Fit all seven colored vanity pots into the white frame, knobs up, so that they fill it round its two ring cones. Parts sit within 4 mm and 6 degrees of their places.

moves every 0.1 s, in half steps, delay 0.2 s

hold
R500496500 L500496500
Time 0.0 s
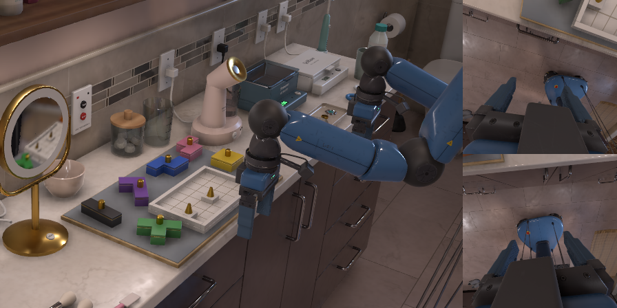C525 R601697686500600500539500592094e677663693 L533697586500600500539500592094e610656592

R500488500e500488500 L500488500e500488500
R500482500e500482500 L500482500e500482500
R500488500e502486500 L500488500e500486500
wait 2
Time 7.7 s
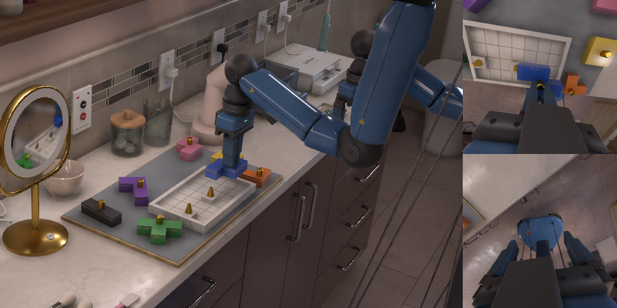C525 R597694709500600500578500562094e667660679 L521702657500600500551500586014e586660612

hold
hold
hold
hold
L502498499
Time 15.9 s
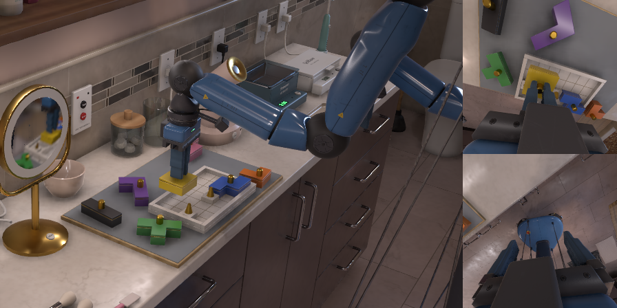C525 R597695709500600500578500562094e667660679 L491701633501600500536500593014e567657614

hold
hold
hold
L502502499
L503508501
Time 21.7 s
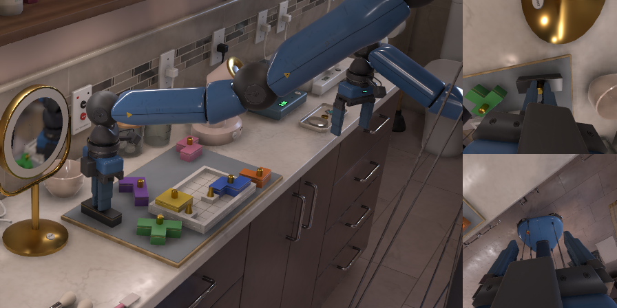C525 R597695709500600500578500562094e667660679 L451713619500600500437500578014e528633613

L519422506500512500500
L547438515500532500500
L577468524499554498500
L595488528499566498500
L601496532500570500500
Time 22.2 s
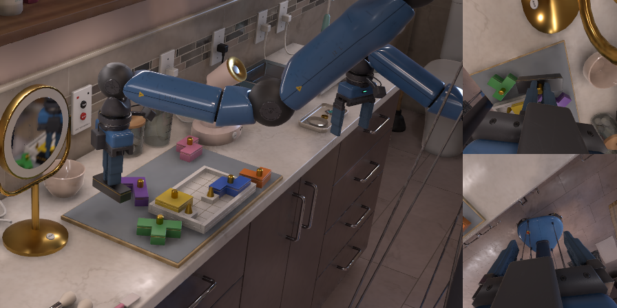C525 R597695709500600500578500562094e667660679 L461698622500600500458500591014e540644613

L605500534499572498500
L605500534499574498500
L605502534501574497500
L605502534501572497500
L604500532500572500500
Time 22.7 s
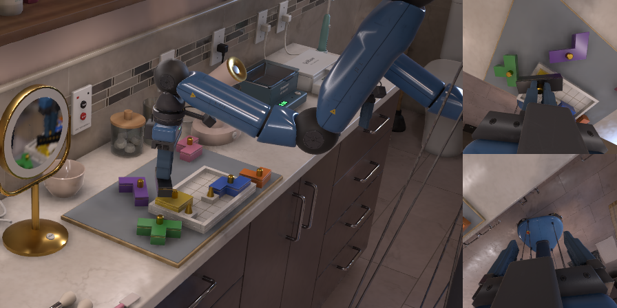C525 R597695709500600500578500562094e667660679 L489698631500600500525500597014e565656614

L601502532500568500500
L591508530499550498500
L577516524501528497500
L547526515502512499500
L517532507500504500500
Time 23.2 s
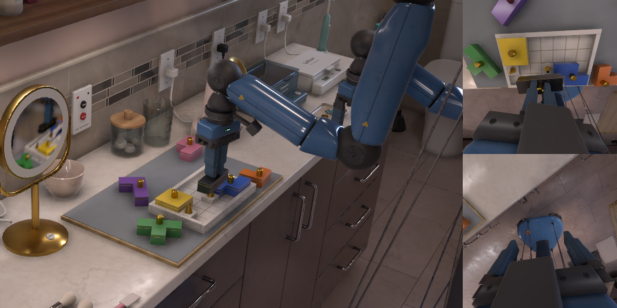C525 R597695709500600500578500562094e667660679 L515699639500600500570500572014e586661610

L504522503
hold
hold
L502498499
hold
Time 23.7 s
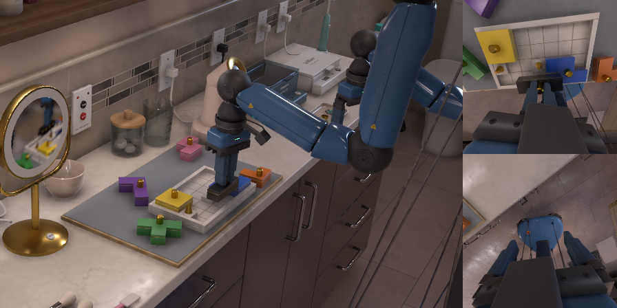C525 R597695709500600500578500562094e667660679 L517704641500600500571500571014e589661609

hold
L500502500
L500506500
L500508500
L502512499
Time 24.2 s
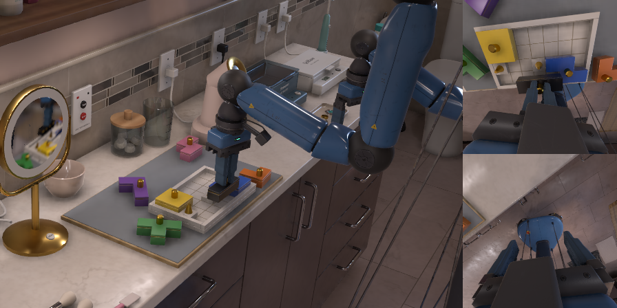C525 R597695709500600500578500562094e667660679 L517704640500600500571500571014e589661609

L502518499
L500522500
L502522499
L503516501
L503510501
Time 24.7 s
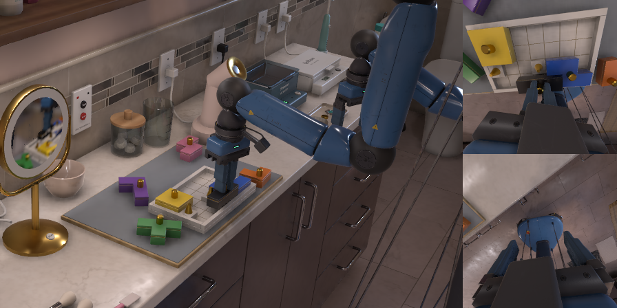C525 R597695709500600500578500562094e667660679 L518710640500600500571500571014e590661609

L503506501
hold
L502500499
hold
hold
L502500499500500500513
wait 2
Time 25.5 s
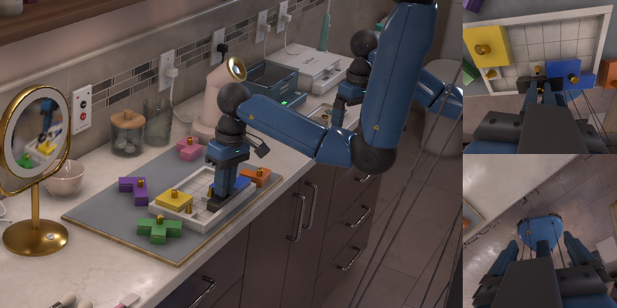C525 R597695709500600500578500562094e667660679 L518712641500600500571500571014e591661608

hold
hold
hold
L500490500
L500478500
L505470509500498500500
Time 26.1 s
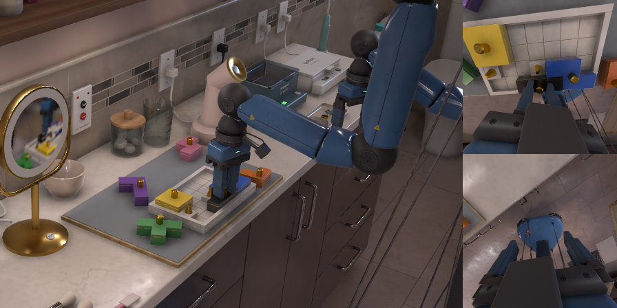C525 R597695709500600500578500562094e667660679 L518711640500600500571500571027e591661608

L514468522500492500500
L527474542500478500505
L541486564500460500500
L552496579502450499500
L555500584502446499500
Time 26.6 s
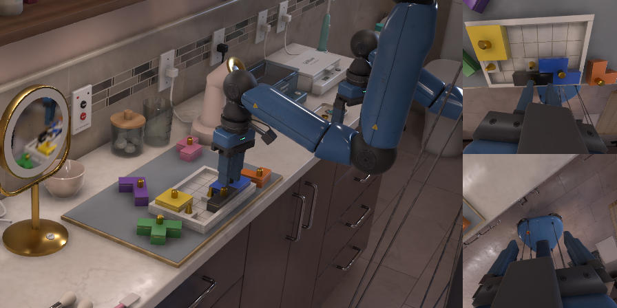C525 R597695709500600500578500562094e667660679 L522704647500600500561501579027e591661609

L554502582500444500500
L551504582502444499500
L542510566502450499500
L528514544502460499500
L515512524502474499500
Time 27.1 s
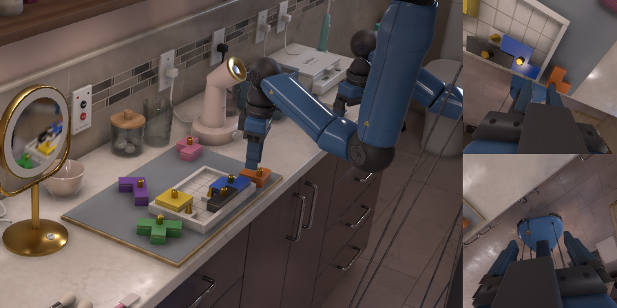C525 R597695709500600500578500562094e667660679 L537705670500600500514500599032e589661612

hold
hold
hold
L500500500
hold
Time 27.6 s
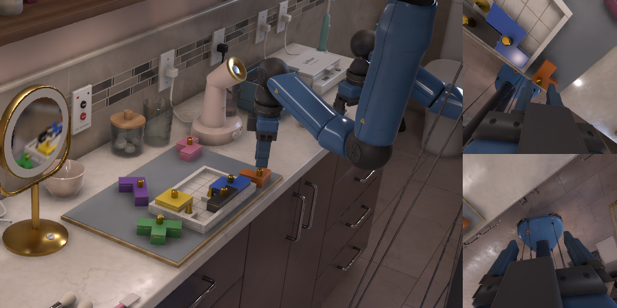C525 R597695709500600500578500562094e667660679 L540707674500600500498500600032e589661612

hold
hold
L500516500
L500530500
L500534500
L500532500
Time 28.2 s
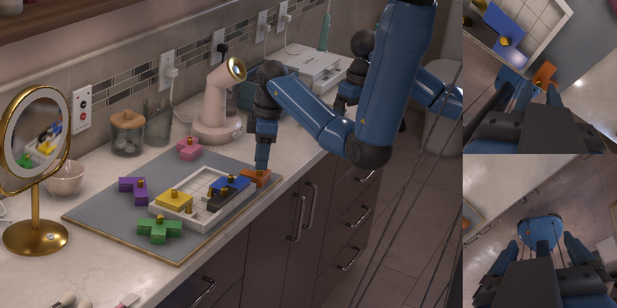C525 R597695709500600500578500562094e667660679 L540710674500600500498500600032e589661612

L500518500
L500504500
hold
L500500500500500500468
hold
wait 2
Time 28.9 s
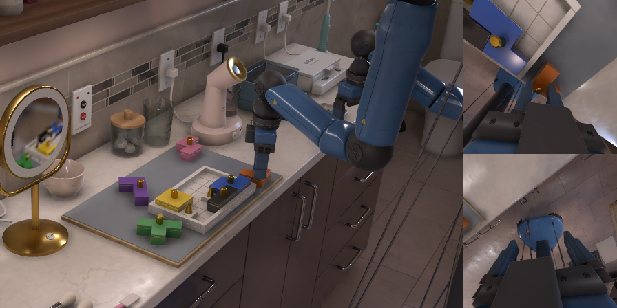C525 R597695709500600500578500562094e667660679 L540715674500600500498500600032e589661612

hold
hold
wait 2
L502484499
L500466500
L497446499500502500500
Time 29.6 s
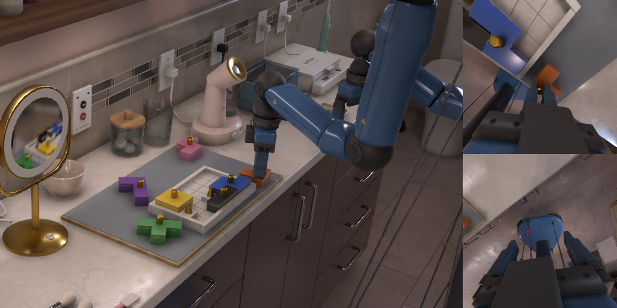C525 R597695709500600500578500562094e667660679 L540714674500600500498500600014e589661612

L493432495500508500500
L482442487500526500500
L468460479499548498500
L449478469500562500500
L439492463498568501500
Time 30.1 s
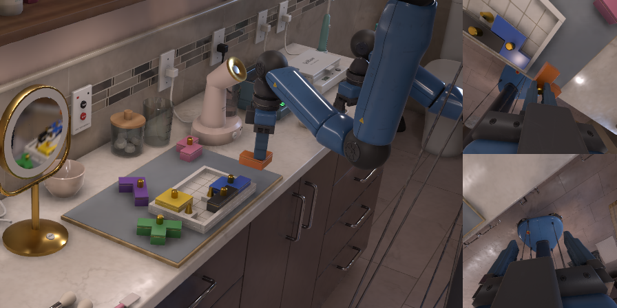C525 R597695709500600500578500562094e667660679 L537700672500600500513500599014e587660614

L435498460498572501500
L435498460500574500500
L435500460501572502500
L435500460499572503500
L434498458498572501500
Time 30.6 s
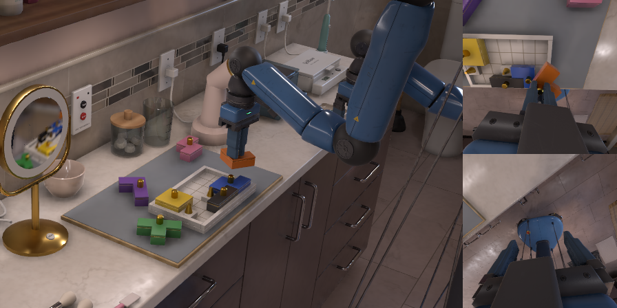C525 R597695709500600500578500562094e667660679 L520698662501600500572499569014e581660616

L434498458500572500500
L435500460500572500500
L438500461499566503500
L445508466499544503500
L457516471500524500500
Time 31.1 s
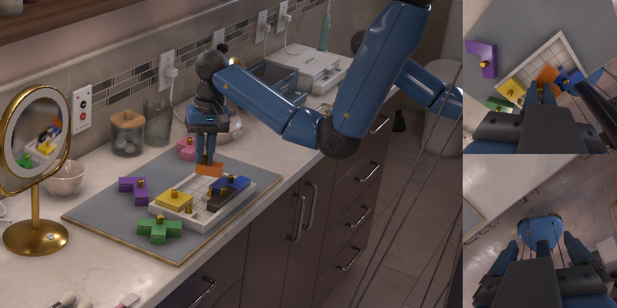C525 R597695709500600500578500562094e667660679 L501698651501600500600499508014e570657618

L474524482500510500500
L490526494
L497516499
hold
hold
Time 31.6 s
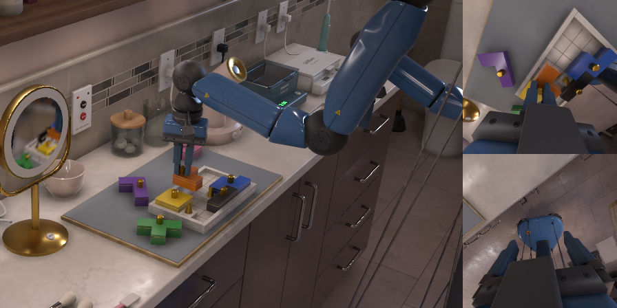C525 R597695709500600500578500562094e667660679 L493704645500600500600500491014e567656617

hold
L503502501
L502504499
L500508500
L500512500
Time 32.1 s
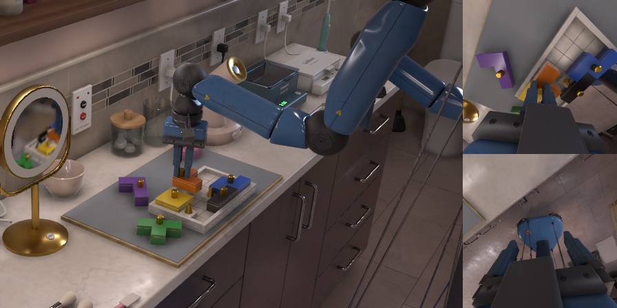C525 R597695709500600500578500562094e667660679 L493705645500600500600500492014e567657617

L500518500
L502524499
L500522500
L497516499
L496510500
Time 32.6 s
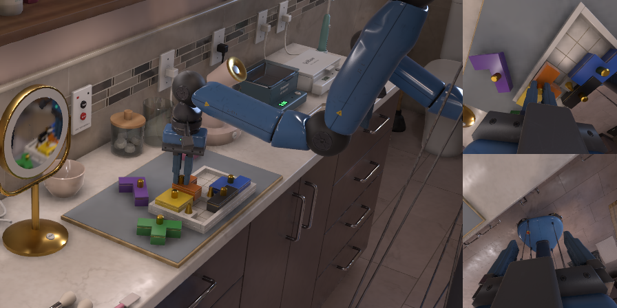C525 R597695709500600500578500562094e667660679 L493710645500600500600500492014e567657617

L497506499
hold
hold
L500500500500500500513
hold
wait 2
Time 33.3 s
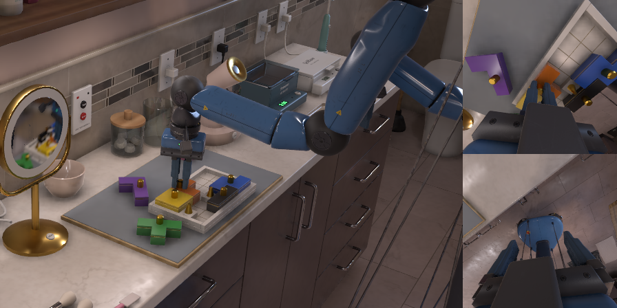C525 R597695709500600500578500562094e667660679 L492712645500600500600500492014e567657617

hold
hold
L500494500
L500482500
L496472500500498500500
L487466500500496500500
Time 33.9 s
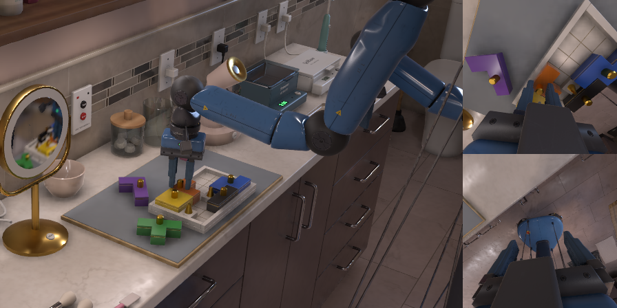C525 R597695709500600500578500562094e667660679 L492711645500600500600500492027e567657617

L464470501500484500505
L438484504500468500500
L423496505500458500500
L420504504500456500500
L434510504500458500500
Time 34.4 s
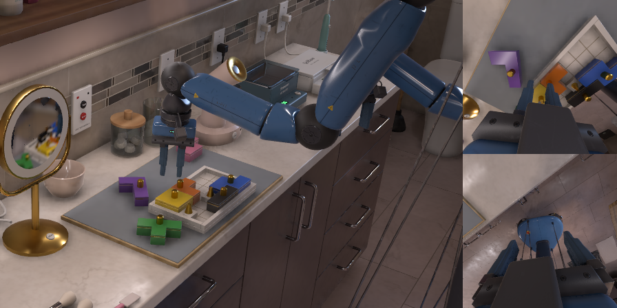C525 R597695709500600500578500562094e667660679 L482704646500600500600500509032e555652620

L458510502500464500500
L480508502501476502500
L494502501
hold
hold
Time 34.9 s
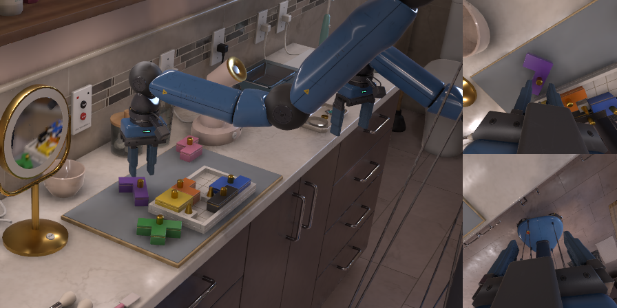C525 R597695709500600500578500562094e667660679 L469707647500600500592500540032e545646622

hold
L502516499
L502530499
L502534499
L500528500
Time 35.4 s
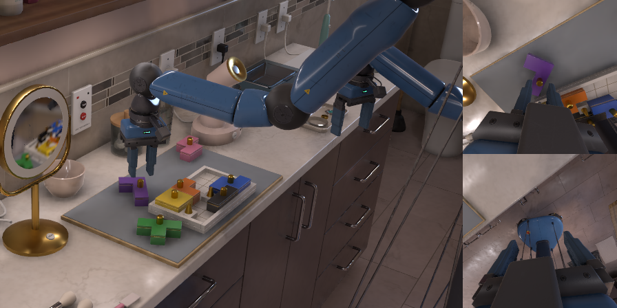C525 R597695709500600500578500562094e667660679 L469709647500600500592500540032e546646622

L500518500
hold
hold
L502498499500500500468
hold
